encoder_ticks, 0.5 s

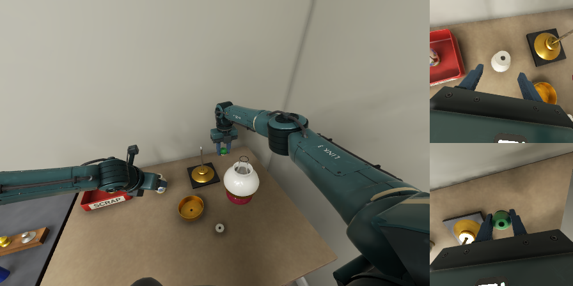R joints 84 18 -101 28 -81 79 -168, 640 -280 62, -1 0 -100, -6 -100 0, 35. L joints 95 27 -116 101 55 -45 -115, 537 38 89, 51 -27 -82, -48 -88 0, 76. Torso joints 340. Base. Camera 111 -32 534, 76 -29 -59, -36 -93 0
2999,2257,893,2366,1131,2943,141,35,3126,2351,732,3197,2671,1531,742,76,340,0,0,2048

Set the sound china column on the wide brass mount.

3000,2259,893,2369,1130,2943,143,27,3056,2292,722,3070,2649,1593,716,76,340,0,0,2048
